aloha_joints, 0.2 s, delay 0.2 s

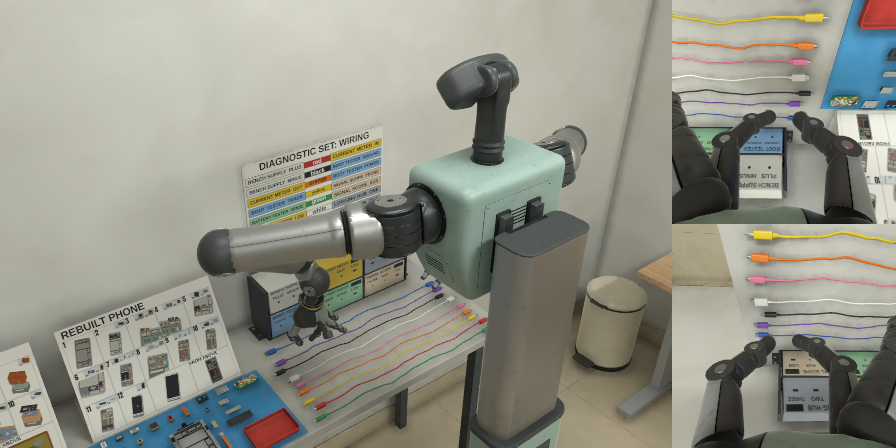R joints 68 64 -105 128 -54 -41 45, 394 -266 156, 27 3 -96, -11 99 0, 18, tips 0 -19 145, 23 103 129, 0 17 146, -23 103 129. L joints 82 62 -123 128 -47 -40 49, 391 266 156, 27 -1 -96, 8 100 1, 18, tips 0 19 145, 23 -103 129, 0 -17 147, -23 -103 129. Torso joints 923. Base. Camera -785 951 1299, 72 -48 -50, -57 -82 -3
[1.429, 1.076, -2.147, 2.233, -0.826, -0.691, 0.853, 0.14, 0.000, 0.019, 0.145, 0.023, -0.103, 0.129, 0.000, -0.017, 0.147, -0.023, -0.103, 0.129, 1.184, 1.118, -1.834, 2.226, -0.942, -0.717, 0.791, 0.14, 0.000, -0.019, 0.145, 0.023, 0.103, 0.129, 0.000, 0.017, 0.146, -0.023, 0.103, 0.129, 0.923, 0.000, 0.000, 0.000]

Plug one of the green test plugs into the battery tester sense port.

[1.429, 1.067, -2.144, 2.222, -0.829, -0.682, 0.855, 0.14, 0.000, 0.019, 0.145, 0.023, -0.103, 0.128, 0.000, -0.018, 0.146, -0.023, -0.103, 0.129, 1.185, 1.114, -1.832, 2.214, -0.940, -0.709, 0.785, 0.14, 0.000, -0.019, 0.144, 0.023, 0.103, 0.129, 0.000, 0.017, 0.146, -0.023, 0.103, 0.129, 0.923, 0.000, 0.000, 0.000]
